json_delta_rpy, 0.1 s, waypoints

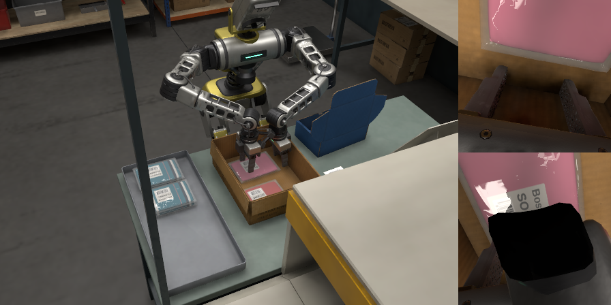R 460 -183 41, 0 -4 -100, 100 4 0, 60. L 458 -37 17, 0 15 -99, -100 -1 0, 59. Base. Camera 1590 -729 1200, -69 29 -66, 39 92 0

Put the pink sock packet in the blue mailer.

{"right": {"position": {"x": -2.4, "y": -31.5, "z": 10.0}, "rotation": {"roll": -3.2, "pitch": 0.0, "yaw": -0.8}}, "left": {"rotation": {"roll": 0.1, "pitch": 0.0, "yaw": 0.0}}, "base": {"forward": -0.1, "left": 0.0, "turn_left": 0.0}}
